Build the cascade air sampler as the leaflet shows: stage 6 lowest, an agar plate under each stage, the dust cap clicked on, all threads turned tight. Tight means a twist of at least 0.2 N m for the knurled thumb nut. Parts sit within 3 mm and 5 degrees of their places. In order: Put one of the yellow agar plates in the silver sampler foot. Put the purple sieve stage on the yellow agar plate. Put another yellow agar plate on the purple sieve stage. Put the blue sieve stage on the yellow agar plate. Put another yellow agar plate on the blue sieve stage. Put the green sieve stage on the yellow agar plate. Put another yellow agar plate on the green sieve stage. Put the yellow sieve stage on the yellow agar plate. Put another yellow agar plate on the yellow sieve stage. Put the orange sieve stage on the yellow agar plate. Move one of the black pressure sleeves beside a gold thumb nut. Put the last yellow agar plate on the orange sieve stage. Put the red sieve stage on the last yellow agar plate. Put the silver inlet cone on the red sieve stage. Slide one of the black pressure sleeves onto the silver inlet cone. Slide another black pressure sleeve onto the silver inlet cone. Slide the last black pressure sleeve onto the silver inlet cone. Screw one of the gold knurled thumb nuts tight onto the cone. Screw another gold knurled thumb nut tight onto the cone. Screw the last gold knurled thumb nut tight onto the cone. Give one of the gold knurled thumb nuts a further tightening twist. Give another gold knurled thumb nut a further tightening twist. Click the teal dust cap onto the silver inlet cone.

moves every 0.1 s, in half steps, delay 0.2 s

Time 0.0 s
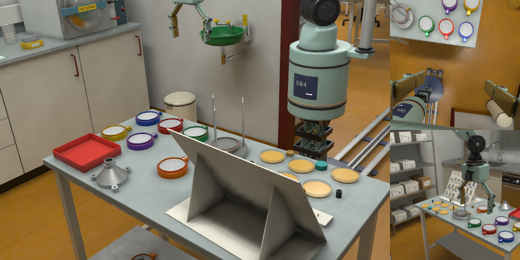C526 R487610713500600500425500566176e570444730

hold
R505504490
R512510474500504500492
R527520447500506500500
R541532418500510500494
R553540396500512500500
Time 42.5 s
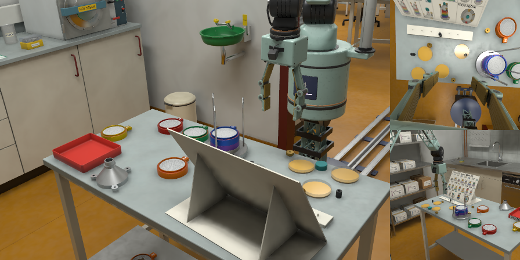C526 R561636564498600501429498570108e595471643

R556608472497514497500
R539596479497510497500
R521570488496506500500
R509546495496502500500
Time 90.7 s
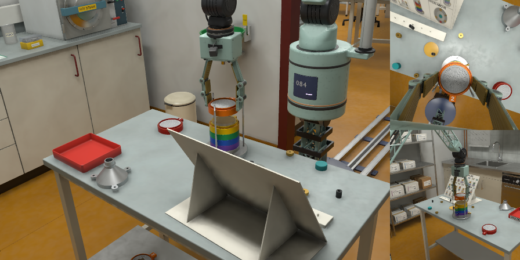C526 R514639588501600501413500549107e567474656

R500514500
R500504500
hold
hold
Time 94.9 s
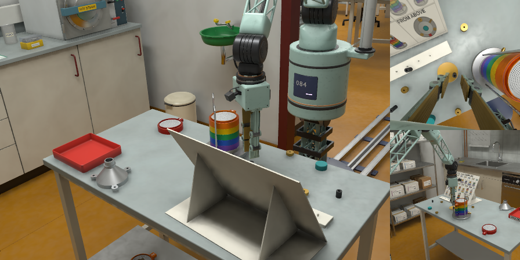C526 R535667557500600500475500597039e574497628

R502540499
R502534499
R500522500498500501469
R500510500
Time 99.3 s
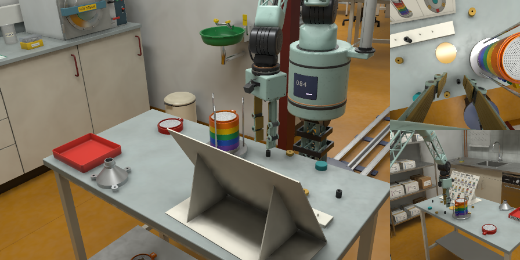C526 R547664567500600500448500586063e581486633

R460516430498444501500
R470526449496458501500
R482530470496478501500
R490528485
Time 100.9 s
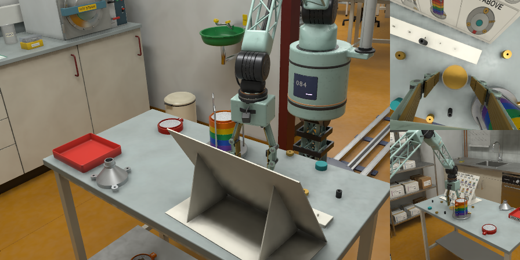C526 R536678549500600500414500551104e573507621

hold
R500500500
hold
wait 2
R500484500
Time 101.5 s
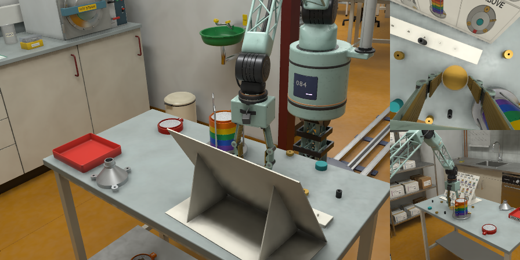C526 R536679549500600500414500551086e573508620

R500464500
R497440503
R495424508
R488402524502498499500
R478384538
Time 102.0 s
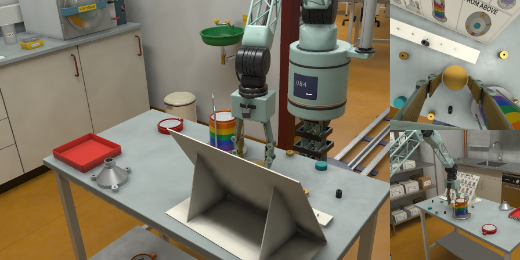C526 R536673549500600499414500551086e574503623

R472376549
R469376554
R470380556
R466380558504498499500
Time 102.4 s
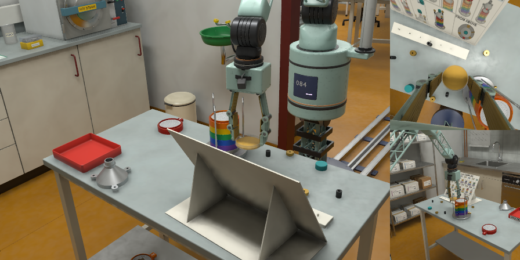C526 R532650556499600498413500550086e576488635

R461390566
R455408579
R448450595
R443496599
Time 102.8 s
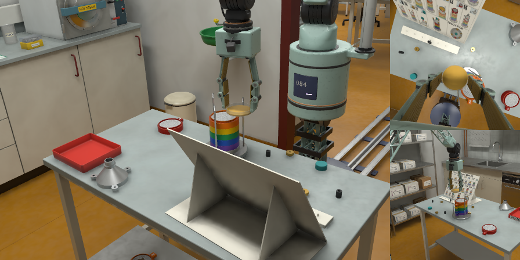C526 R526626568500600498413501549086e577473650

R456554577504498500500
R476586543
R492588514505500502500
R498568505
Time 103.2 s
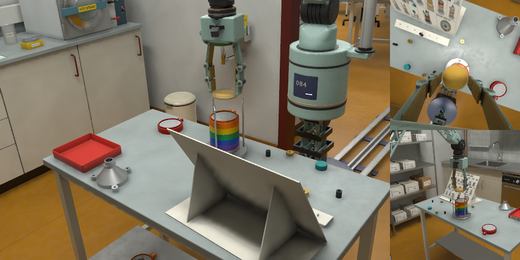C526 R516621585500600498413501549086e572467661

R498544501
R500532500
R500516500
hold
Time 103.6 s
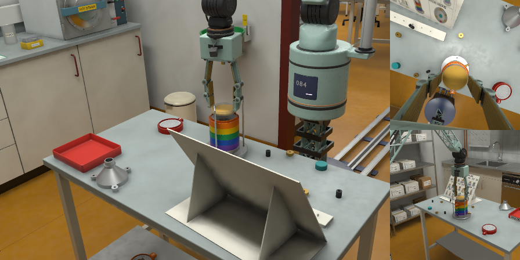C526 R515637588500600501413500549086e568473656

hold
hold
R502508499
R502512499
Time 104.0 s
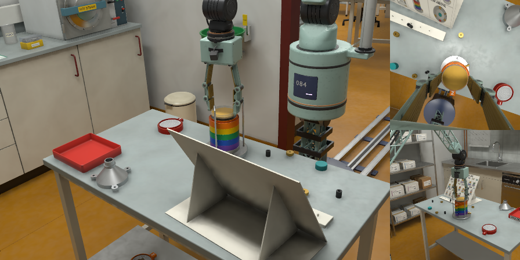C526 R514640588500600500413500549086e567474655

R500516500
R500514500
hold
R500504500
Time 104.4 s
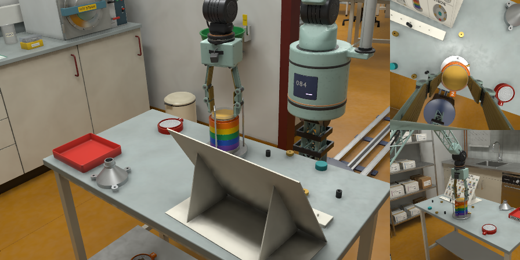C526 R515642588500600500413500549086e567475654

hold
hold
R500502500500500500515
hold
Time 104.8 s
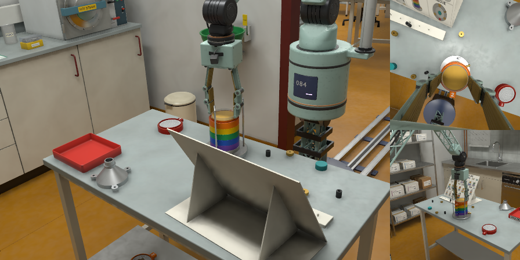C526 R515643588500600500413500549086e566476654

hold
hold
hold
hold
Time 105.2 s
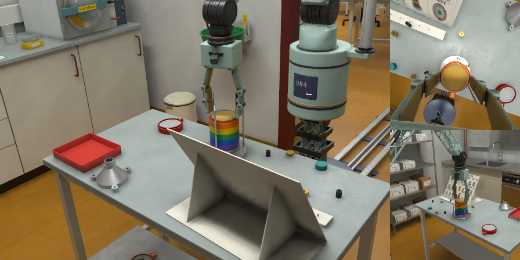C526 R515643588500600500413500549101e566476654

R500482500
R500460500
R496426506
R486406514500500500503
R460416541
R432446569502502499507
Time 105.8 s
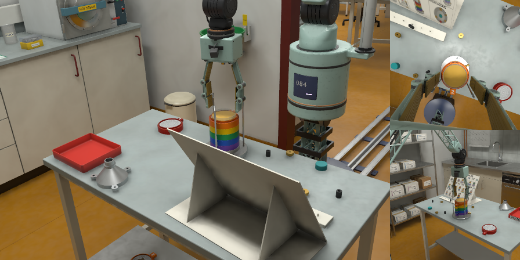C526 R514636589500600500413500549101e569472657

R414480588501504497500
R409494592501504497504
R410502594502504499500
R410510594503504501504
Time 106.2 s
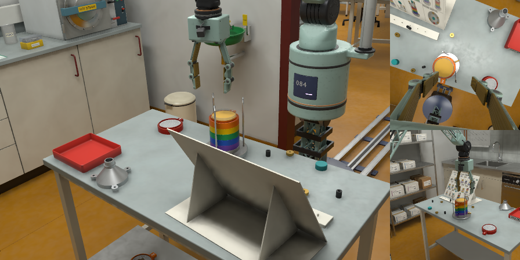C526 R503623601500600499413500550108e566466669

R413522593
R415538590503504503504
R418558583
R425570578501504504503
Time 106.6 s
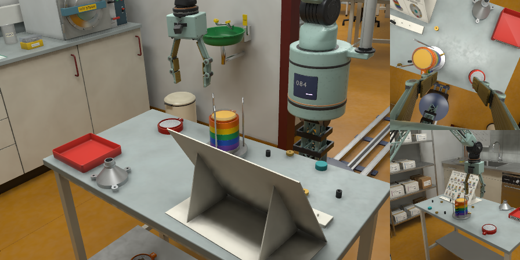C526 R485625620501600499414502552116e556467678

R431584571
R438592567501504504503
R448604554
R460612541
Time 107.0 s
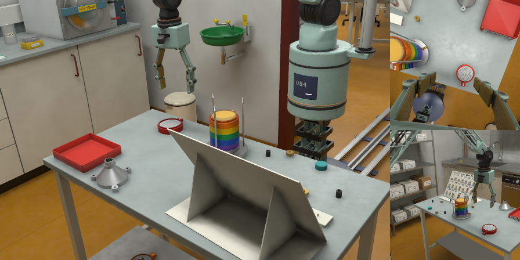C526 R469638636501600499416502554123e542474683

R477606524
R490590512
R498564505
R500540500
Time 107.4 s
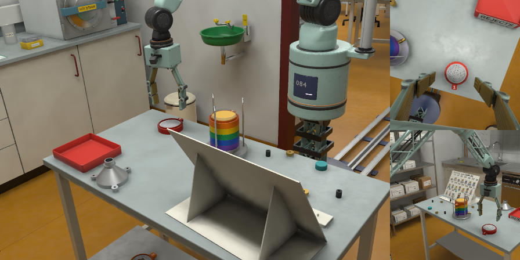C526 R461660645502600500416502555126e528487683

R501518497
hold
R500500500
hold
